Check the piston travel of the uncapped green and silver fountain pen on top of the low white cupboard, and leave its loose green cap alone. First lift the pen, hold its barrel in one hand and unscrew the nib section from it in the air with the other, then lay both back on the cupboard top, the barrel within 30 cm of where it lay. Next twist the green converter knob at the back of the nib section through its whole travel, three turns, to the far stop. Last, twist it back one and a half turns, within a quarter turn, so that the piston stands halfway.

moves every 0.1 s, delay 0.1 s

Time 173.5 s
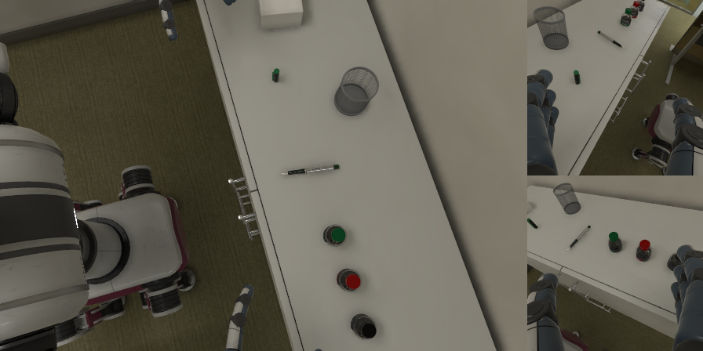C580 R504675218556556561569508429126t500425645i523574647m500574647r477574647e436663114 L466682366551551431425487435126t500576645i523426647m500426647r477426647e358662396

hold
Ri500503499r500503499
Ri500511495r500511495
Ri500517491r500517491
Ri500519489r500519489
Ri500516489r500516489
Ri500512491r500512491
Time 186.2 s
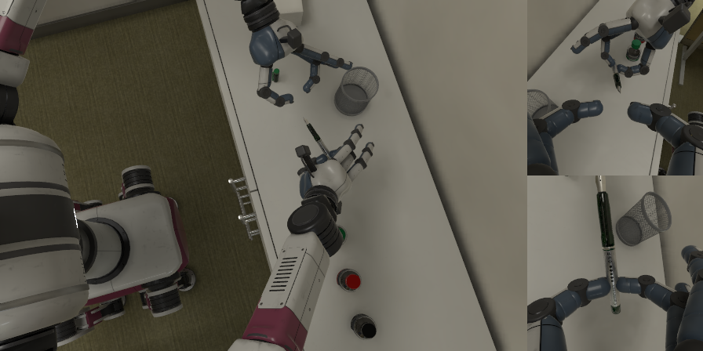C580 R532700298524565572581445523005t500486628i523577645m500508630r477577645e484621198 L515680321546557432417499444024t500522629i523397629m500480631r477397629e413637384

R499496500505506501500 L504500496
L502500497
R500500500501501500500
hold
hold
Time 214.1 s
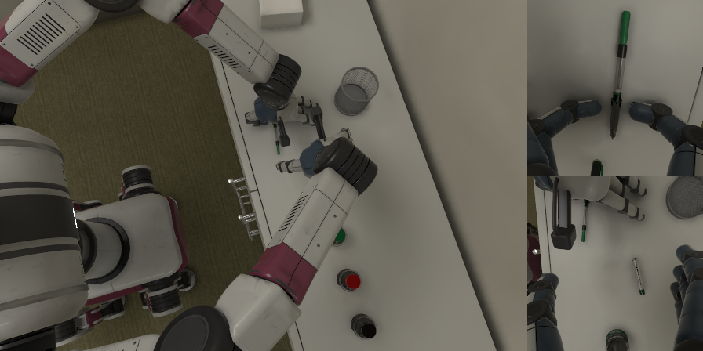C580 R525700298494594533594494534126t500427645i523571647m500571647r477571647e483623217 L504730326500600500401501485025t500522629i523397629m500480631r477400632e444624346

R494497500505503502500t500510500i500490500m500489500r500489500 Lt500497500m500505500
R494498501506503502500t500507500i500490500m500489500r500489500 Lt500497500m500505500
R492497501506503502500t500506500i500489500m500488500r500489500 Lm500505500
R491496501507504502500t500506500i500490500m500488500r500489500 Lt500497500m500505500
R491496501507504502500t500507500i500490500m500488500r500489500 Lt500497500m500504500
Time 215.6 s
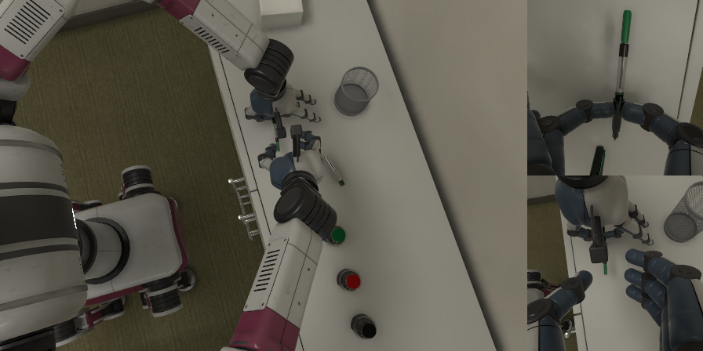C580 R511694300496575565599494512033t500467645i523519647m500518646r477518646e483618196 L504722326509599493401508485005t500515628i523406637m500492630r477409638e438619350

R491496501507503502500t500512500 L500487502488499485500t500495497i500506504m500507496r500505503
R490497500507503502500t500504500i500499500m500499500 L497490502488499485500t500494497i500507504m500509495r500505503
R491497501507504502500t500504498i500496499m500497499r500497499 L498491502488499485500i500507504r500505503
R492497501506504502500t500504500i500499500m500499500r500499500 L499491502488499485500t500493496i500504502m500511494r500504502
R492497501506503502500t500505500 L499491502488498484500i500503502m500509495
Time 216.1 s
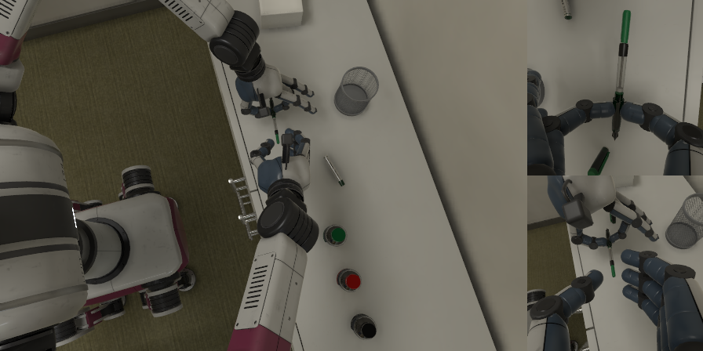C580 R506692300499566575600497504019t500478644i523515646m500514646r477514646e483618190 L504715326536589473407531479004t500514628i523417643m500493630r477415642e424617365

R493497501505502502500r500501500 L498491502488498484500i500503501m500510494r500502501
R494498500505502501500t500502500i500499500m500499500r500499500 L499491501488499485500i500502501m500509495r500503501
R495499501504502501500t500506498i500496499m500497499r500497499 L499491502489499486500m500510494
R496499501504502501500t500502500i500499500m500499500r500499500 L499493502490499488500i500502501m500509495r500503501
R496499500503502501500i500501500m500501500r500501500 L499495500492500490500t500495497m500508496r500503501
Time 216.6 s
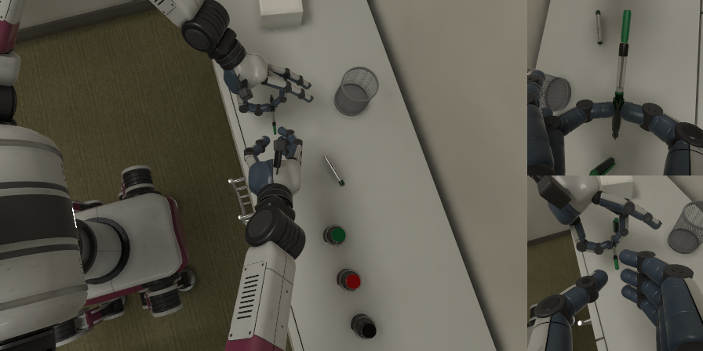C580 R503690301501560580600499500012t500484644i523513646m500513646r477513646e483620186 L504710327559569458419550468004t500514628i523420644m500493630r477420644e412624379

R497499500503501501500t500499501m500502501 L499496500494500493500t500497498m500504498
R498499500 L500497501497500496500i500501500
R499500500i500501500
L500501500499500499500
L500501500
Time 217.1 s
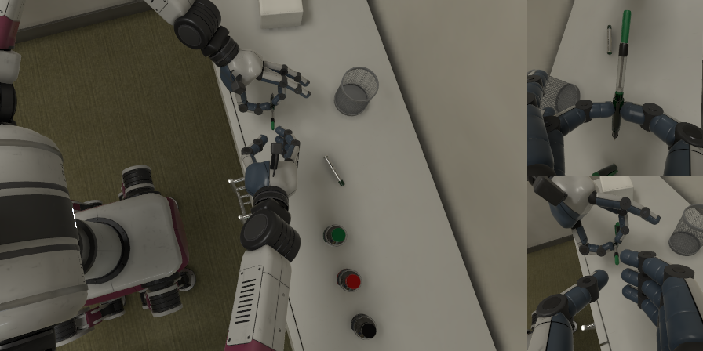C580 R502690301501557582600500498014t500483645i523515646m500515647r477514646e484621184 L504708327565560454424554464005t500514628i523422645m500492630r477423645e406631385

L500500500500500500500
hold
hold
R500502504500512518500
R500504507500525535500
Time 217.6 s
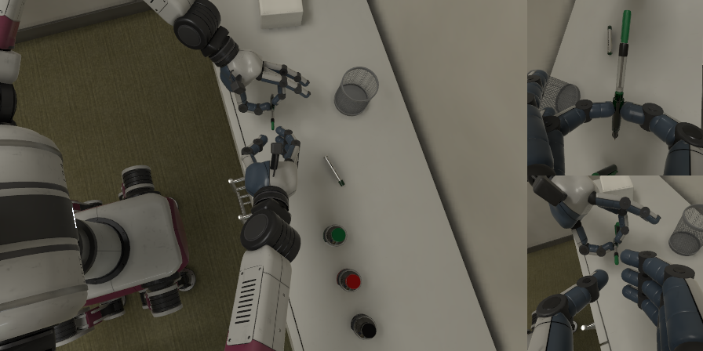C580 R502690301501557582600503496014t500483645i523515646m500515647r477514646e484621184 L504708327565560453424554464005t500514628i523422645m500492630r477423645e406631385

R500505509500530542500
R501504509501530542500
R501505508501530543500
R501505507500530543500
R500504507500529542500
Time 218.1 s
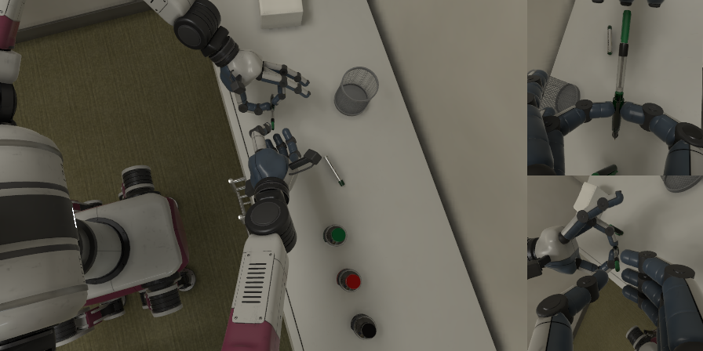C580 R502692305501557582555568452014t500483645i523515646m500515647r477514646e483619191 L504708327565560453424554464005t500514628i523422645m500492630r477423645e406631385

R501503506500530542500
R501503505501530542500
R501503505501530542500
R501504505500530543500
R501503505500530543500
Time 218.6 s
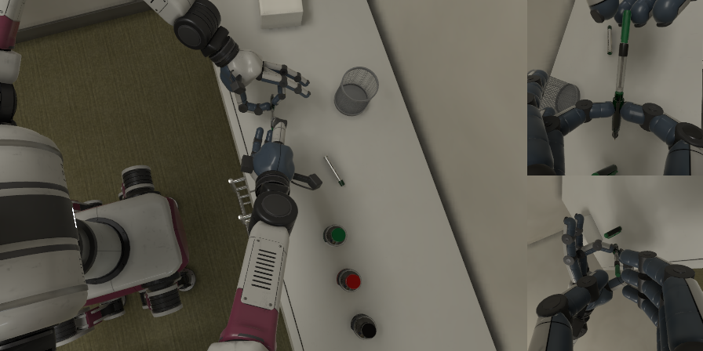C580 R503694308501558582463576447014t500483645i523515646m500515647r477514646e482617197 L504708327565560453424554464005t500514628i523422645m500492630r477423645e406631385

R501503504500530542500e497496509
R501503503501530542500e497497510
R501502502501530542500
R500501501500528539500
R499501500500517525500
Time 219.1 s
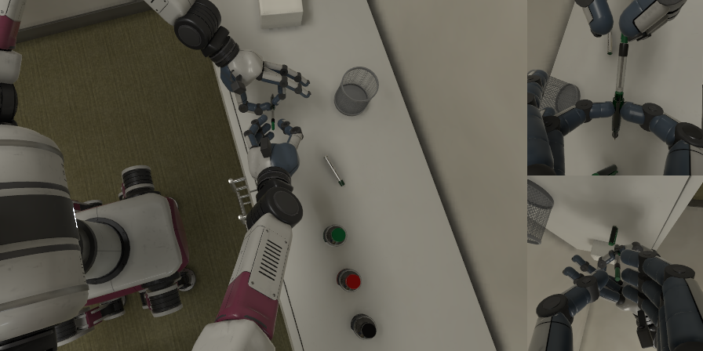C580 R503695310501558582403520487014t500483645i523515646m500515647r477514646e480614203 L504708327565560453424554464005t500514628i523422645m500492630r477423645e406631385

R500501500500506509500
hold
R500499500500500500500
hold
R500500500
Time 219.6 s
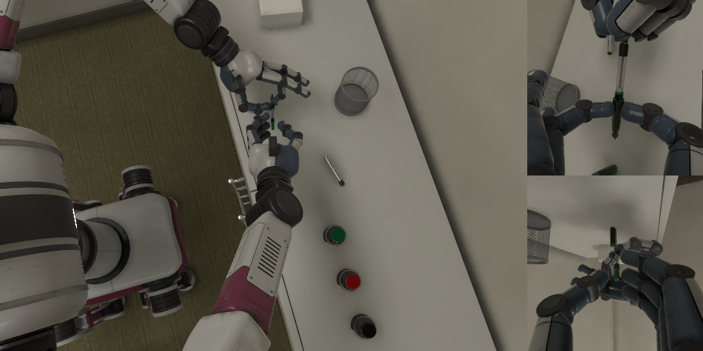C580 R503696310501558582400505498014t500483645i523515646m500515647r477514646e478612206 L504708327565560453424554464005t500514628i523422645m500492630r477423645e406631385

Rt500504500i500496500m500496500r500497500
Rt500505500m500495500r500496500
Rt500505500i500495500m500495500r500496500
Rt500505500i500495500m500494500r500496500
Rt500505500i500495500m500494500r500496500
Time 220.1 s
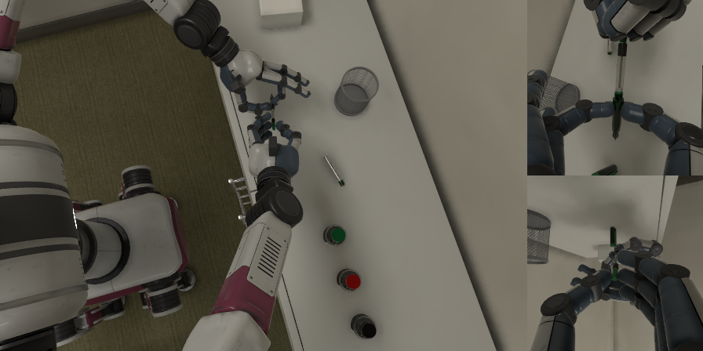C580 R503696310501558582400505497005t500488645i523511646m500510647r477511646e478612206 L504708327565560453424554464005t500514628i523422645m500492630r477423645e406631385

Rt500503500i500495500m500499499r500496500
Rt500500499i500496500r500496500
Rt500502499i500500499m500496499r500501500
Rt500505498i500499499m500494498r500500499
Rt500509497i500498499m500492498r500498499
R500500500500499499500t500510496r500497499
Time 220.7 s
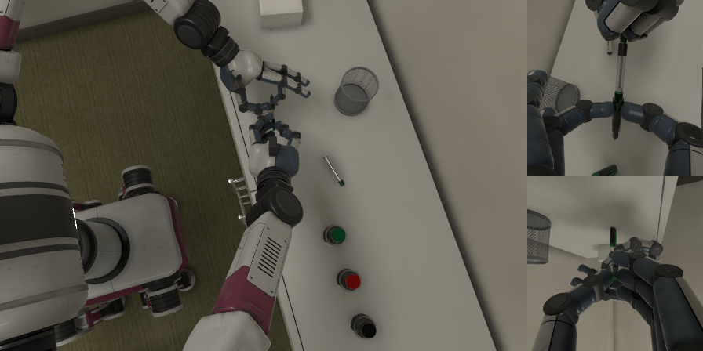C580 R503696310501558582400505497002t500489645i523505646m500509647r477507646e478612206 L504708327565560453424554464005t500514628i523422645m500492630r477423645e406631385

R500500500500495493500i500498499m500492497
R500500500500489485500t500507497m500491496
R500500500500480471500t500505498m500491497
R500499501500471459500t500502499i500501500m500492497r500501500
R499499501499467453500t500503498
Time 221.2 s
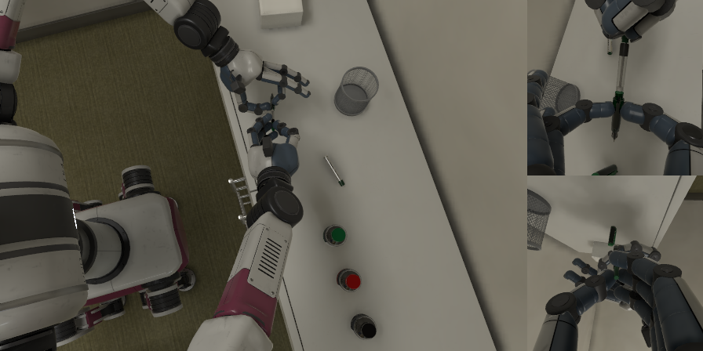C580 R503696310501558582406528481000t500492644i523503645m500509648r477505645e480614204 L504708327565560453424554464005t500514628i523422645m500492630r477423645e406631385

R499499501499466452500t500505498
R499500500500466452500t500506497i500499500m500492497r500499500
R500500500500466452500t500507497m500491497
R500500500500466452500
R499500500500466452500
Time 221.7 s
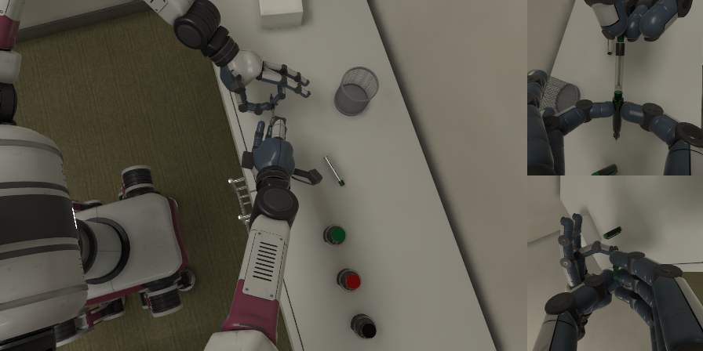C580 R503695310501558581485581443000t500492644i523503645m500509648r477505645e483618199 L504708327565560453424554464005t500514628i523422645m500492630r477423645e406631385

R499501500500466453500
R499501500500467453500
R499501500500467452500
R499500500499466452500
R500500500499466452500
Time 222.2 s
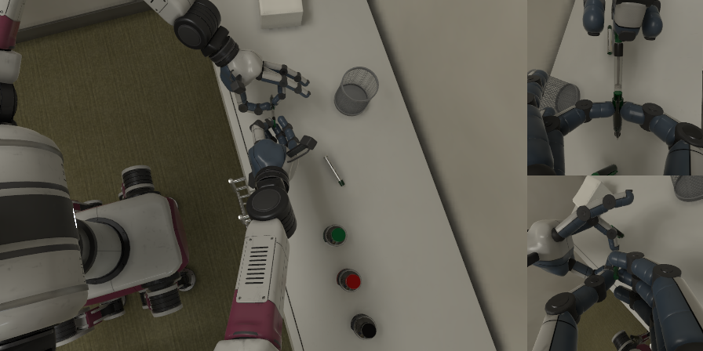C580 R502696310501558582580549464000t500492644i523503645m500509648r477504645e485622196 L504708327565560453424554464005t500514628i523422645m500492630r477423645e406631385

R500501500500466452500
R500502499500466453500
R500501499499466453500e505511493
R500500500499466452500
R501501500500466452500
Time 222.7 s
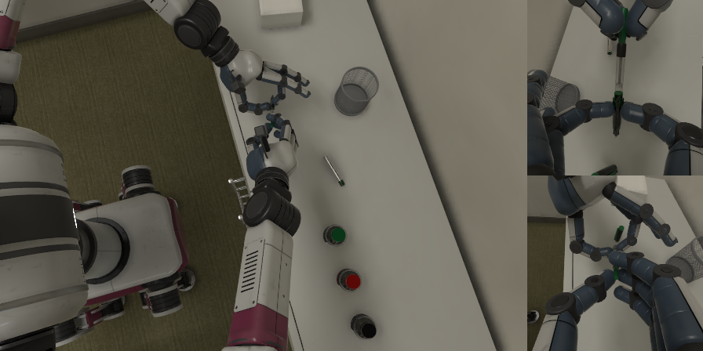C580 R502696310501558582591465523000t500492644i523503645m500509648r477504645e487626193 L504708327565560453424554464005t500514628i523422645m500492630r477423645e406631385

R501501500500466452500
R501501500499466452500m500490496
R501500500499466452500
R501501500499466453500
R501501500500466453500
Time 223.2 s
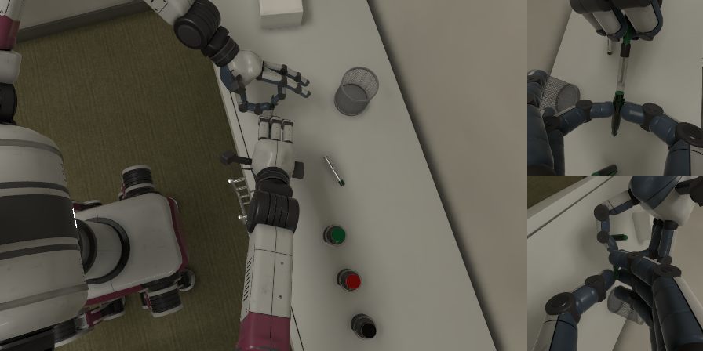C580 R502696310501558582505418558000t500492644i523503645m500509648r477504645e490633190 L504708327565560453424554464005t500514628i523422645m500492630r477423645e406631385

R501500500500466452500
R500500501500466452500
R500499501499467452500
R501499501499467452500e504518496
R500499501500466452500
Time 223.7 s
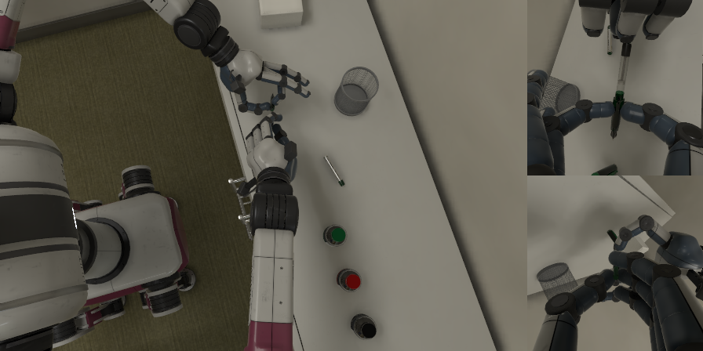C580 R503696310501558582415458531000t500492644i523503645m500509648r477504645e492643186 L504708327565560453424554464005t500514628i523422645m500492630r477423645e406631385

R501501500500466452500
R500499500500468455500
R499499501499480471500
hold
R501500500500499498500t500504499
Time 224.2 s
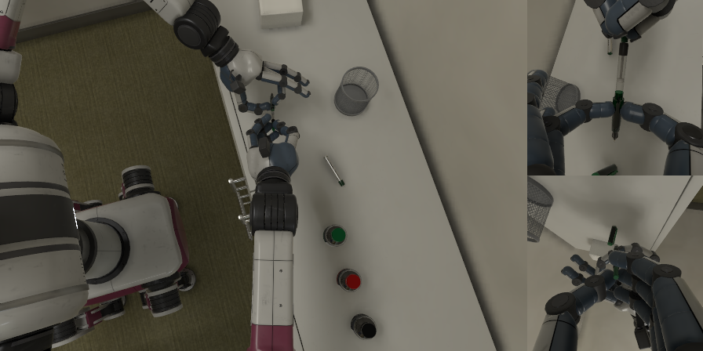C580 R503696310501558582408532479000t500492644i523503645m500509648r477504645e493649185 L504708327565560453424554464005t500514628i523422645m500492630r477423645e406631385

R500500500t500502500i500502501m500492497r500502501
hold
Rt500502499m500495498
R500501500500500501500t500501499i500499499m500499499r500499499
R500500500500501502500t500500499i500499499m500501500r500499499
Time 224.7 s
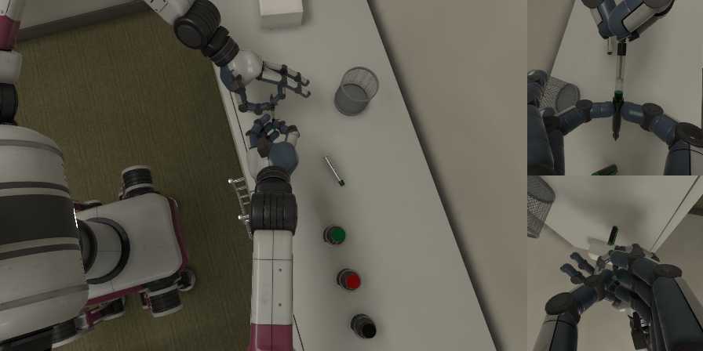C580 R503695310501558582408533478000t500490645i523504646m500508648r477506646e493649185 L504708327565560453424554464005t500514628i523422645m500492630r477423645e406631385

R500500500500502503500t500498500i500501500m500502500r500501500
R500500501500504506500t500497500i500504500m500503500r500504500
R500501500500515522500t500496500i500505500m500504500r500505500
R501501499501528539500t500495500i500508501m500506500r500507501e499494501
R500501499501534547500i500508501m500504499r500506501
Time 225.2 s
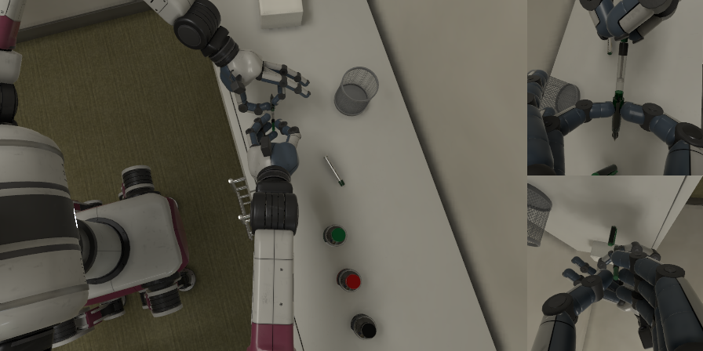C580 R503696310501558582402518488007t500488645i523506645m500512648r477508645e493648185 L504708327565560453424554464005t500514628i523422645m500492630r477423645e406631385

R500500500500535549500t500497500i500506501m500502499r500505501
R499501500500534549500
R499501500500534549500i500502501e497486505
R499500499501535549500
R500500499501535549500
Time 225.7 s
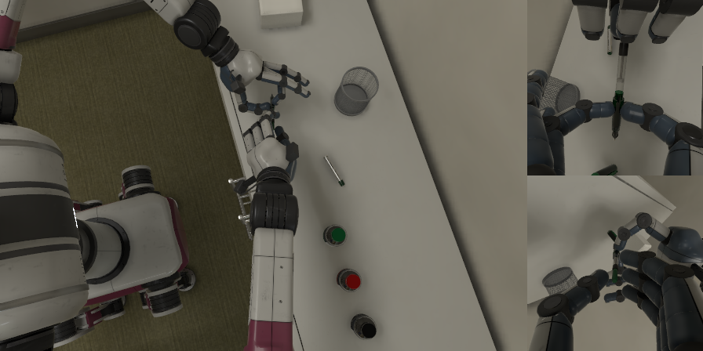C580 R503696310501558582435439544014t500484645i523514646m500515647r477514646e492641187 L504708327565560453424554464005t500514628i523422645m500492630r477423645e406631385

R499500500500534549500
R499500500500534549500
R499500500500535549500
R499500500500535548500
R499499501500534548500
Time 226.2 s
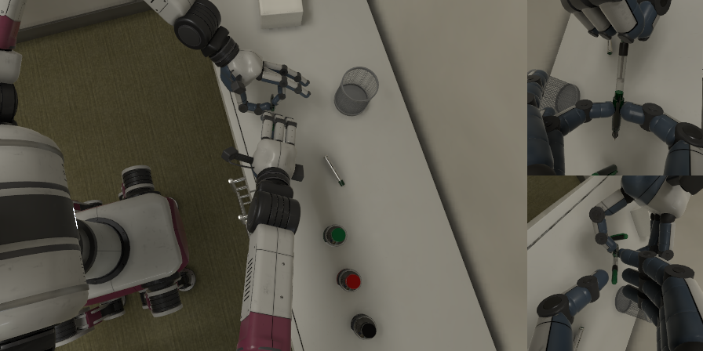C580 R502696310501558582538424553014t500484645i523515647m500515647r477514646e489631191 L504708327565560453424554464005t500514628i523422645m500492630r477423645e406631385

R500499501501534548500
R500500500501535549500
R500499500500535549500
R499499501500534548500
R500499501501534548500
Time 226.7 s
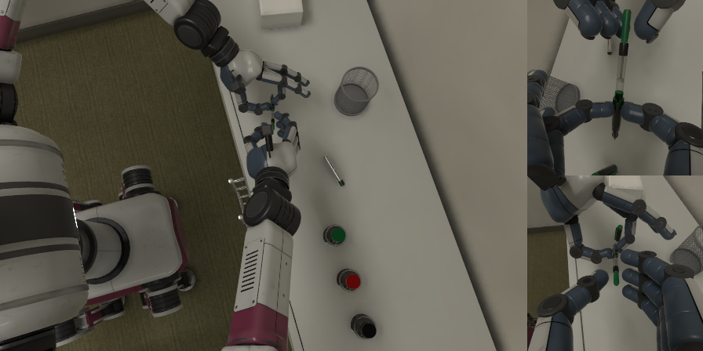C580 R502696310501558582600493504014t500484645i523515647m500515647r477514646e486625194 L504708327565560453424554464005t500514628i523422645m500492630r477423645e406631385

R500500500501535549500
R500500500500534549500
R500499501500534548500
R501499501500534548500
R501500500501535548500
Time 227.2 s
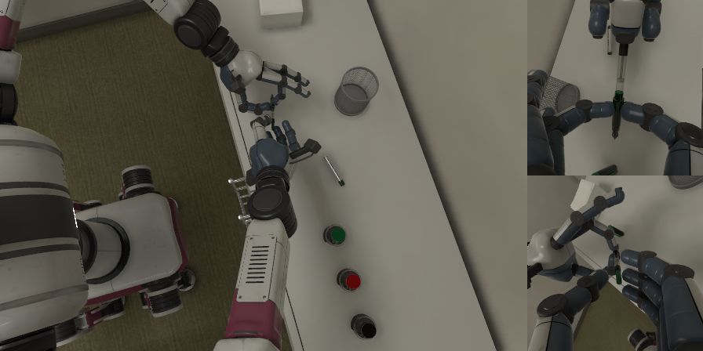C580 R502696311501558581553569450014t500484645i523515647m500515647r477514646e485621197 L504708327565560453424554464005t500514628i523422645m500492630r477423645e406631385

R501500500501535548500e498497504
R501500500500534548500
R501500500500534549500 L500500500
R500500500500534549500
R501500500501535548500
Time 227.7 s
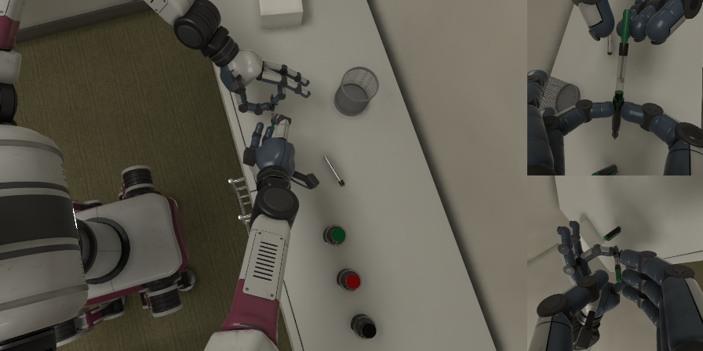C580 R503696310501558581449570451014t500484645i523515647m500515647r477514646e482618200 L504708327565560453424554464005t500514628i523422645m500492630r477423645e406631385

R501500499501535548500e494492507
R500501499500532545500
R500500500500520529500
hold
hold
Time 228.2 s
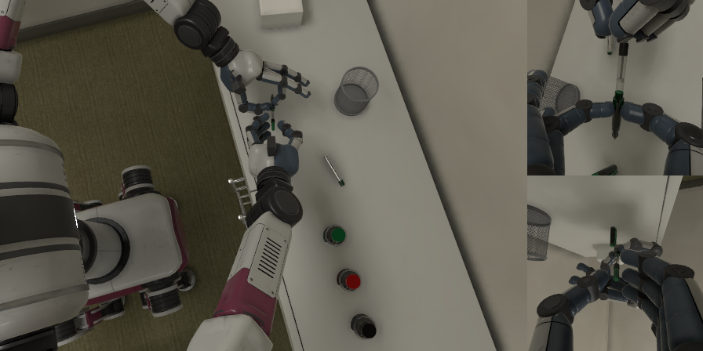C580 R503696310501558582400507497014t500484645i523515647m500515647r477514646e479613205 L504708327565560453424554464005t500514628i523422645m500492630r477423645e406631385

R500501500500500500500
hold
hold
R499500499
R499501498
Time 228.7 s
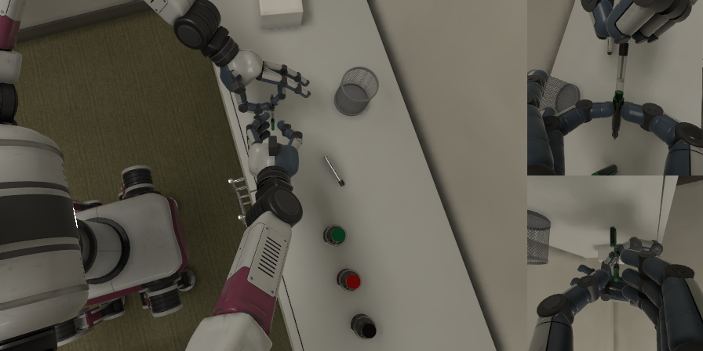C580 R503696310501558582400505498014t500484645i523515647m500515647r477514646e479613205 L504708327565560453424554464005t500514628i523422645m500492630r477423645e406631385

R499501499
hold
hold
Rt500505500i500495500m500496500r500496500
Rm500495500
Rt500505500i500494500m500495500r500495500
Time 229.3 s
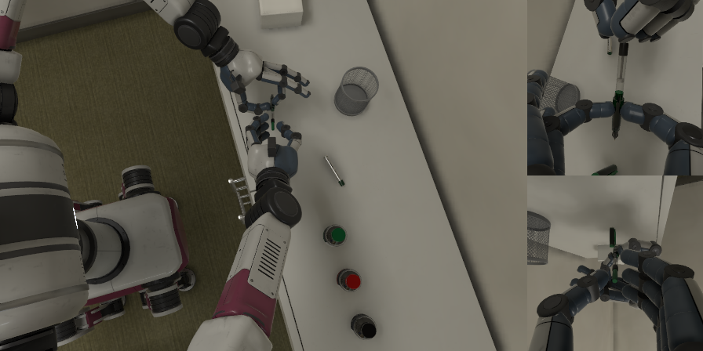C580 R503696310501558582400505498013t500484645i523514647m500515647r477514646e479613204 L504708327565560453424554464005t500514628i523422645m500492630r477423645e406631385

Rt500505500i500494500m500495500r500495500
Rt500505500i500494500m500495500r500495500
Rt500501500m500499500r500495500
Rt500502499i500499499m500498499r500500499
Rt500505497i500499499m500496498r500500499
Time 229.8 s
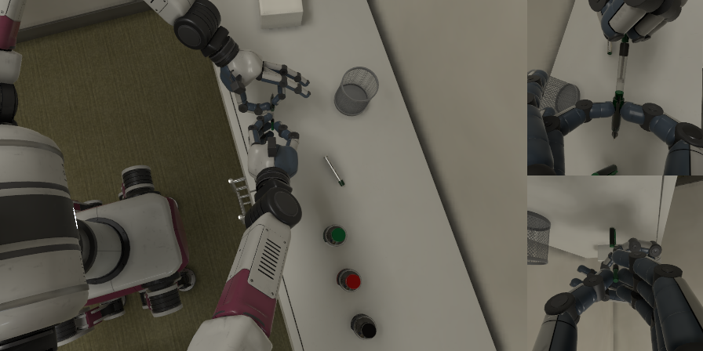C580 R503696310501558582400505498003t500489646i523506647m500510648r477507647e479613204 L504708327565560453424554464005t500514628i523422645m500492630r477423645e406631385

Rt500509496i500498498m500494497r500499499
Rr500498499
R500500500500499499500i500498499m500493497
R500500500500495493500
R500500500500489485500m500492497r500499500
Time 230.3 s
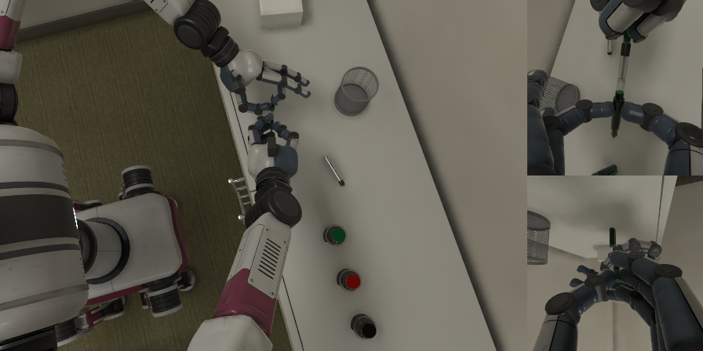C580 R503696310501558582400506497002t500492644i523503645m500511647r477505645e479613204 L504708327565560453424554464005t500514628i523422645m500492630r477423645e406631385

R500500500500480471500i500499500
R500499500500471459500
R500499500499467453500
R500499500499466452500
R499500500500466452500
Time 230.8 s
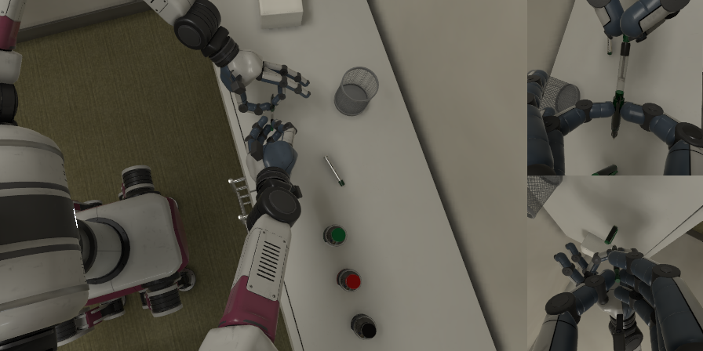C580 R503696310501558582428557460002t500492644i523502645m500511647r477504645e482617201 L504708327565560453424554464005t500514628i523422645m500492630r477423645e406631385

R499500500500466452500
R499499500500466452500
R499500500500466452500
R499500500500467453500
R500501499499467453500
